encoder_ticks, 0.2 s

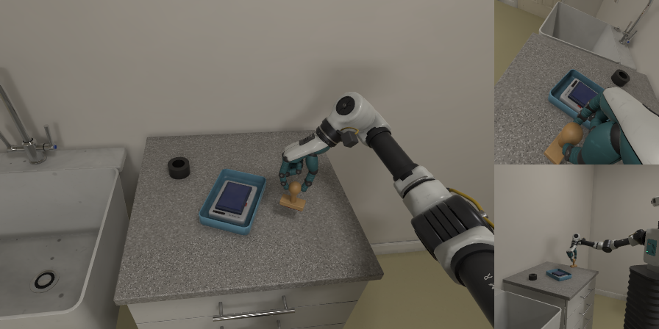R joints 36 58 48 -97 93 122, 456 -513 125, -13 20 -97, 86 52 -1, 15, tips 15 27 124, 15 68 125, 7 45 63, -10 43 56, -22 42 51. Torso joints 388. Camera 217 8 675, 45 -60 -66, -78 -62 3
2461,2710,2590,939,3101,3434,15,15,27,124,15,68,125,7,45,63,-10,43,56,-22,42,51,388

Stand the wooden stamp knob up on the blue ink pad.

2507,2664,2596,861,3033,3559,0,16,38,121,16,57,122,7,45,62,-10,43,55,-21,41,51,388
